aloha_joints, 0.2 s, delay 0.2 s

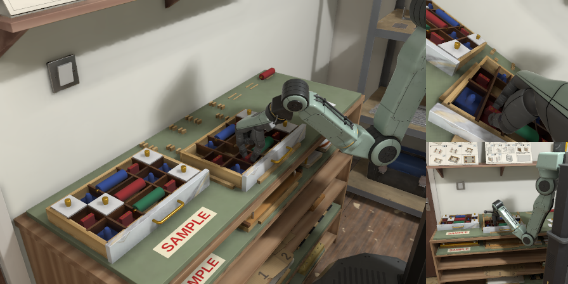R joints -25 7 124 -29 -103 37, 540 118 67, 1 0 -100, 90 -44 1, 1, tips 20 41 149, 22 68 150, 8 54 76, -13 51 68. Torso joints 635. Base. Camera 392 1222 777, 20 -84 -51, -97 -23 -1
[-0.430, 0.128, 2.156, -0.508, -1.799, 0.650, 0.01, 0.020, 0.041, 0.149, 0.022, 0.068, 0.150, 0.008, 0.054, 0.076, -0.013, 0.051, 0.068, 0.635, 0.000, 0.000, 0.000]

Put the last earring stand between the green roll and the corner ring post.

[-0.430, 0.123, 2.152, -0.506, -1.791, 0.655, 0.01, 0.020, 0.040, 0.149, 0.022, 0.068, 0.150, 0.008, 0.054, 0.075, -0.013, 0.051, 0.067, 0.635, 0.000, 0.000, 0.000]
